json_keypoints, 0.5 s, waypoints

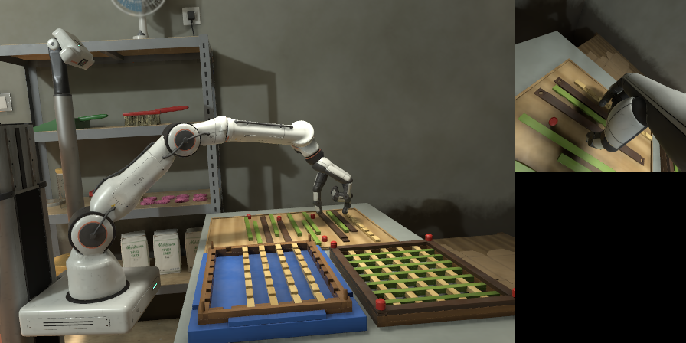R 771 357 820, -9 -1 -100, 98 18 -9, 46, tips 21 20 176, 21 113 178, 9 62 105, -14 57 94, -30 55 85. Base. Camera 593 -1077 1171, -6 99 -14, 100 5 -6
{"arm": {"points": [781.9, 358.2, 939.1, 738.4, 350.6, 822.7, 803.5, 362.6, 816.5], "thumb": [21.2, 19.7, 176.5], "index": [21.5, 113.1, 177.6], "middle": [8.9, 61.8, 105.0], "ring": [-14.0, 56.7, 94.1], "little": [-30.2, 55.3, 84.5]}, "base": [0.0, 0.0, 0.000]}

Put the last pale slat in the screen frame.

{"arm": {"points": [799.3, 346.4, 938.9, 769.3, 341.5, 820.7, 812.8, 348.8, 817.6], "thumb": [23.1, 34.2, 154.9], "index": [24.2, 90.8, 156.4], "middle": [8.9, 61.8, 105.1], "ring": [-14.0, 56.7, 94.0], "little": [-30.0, 55.3, 84.6]}}
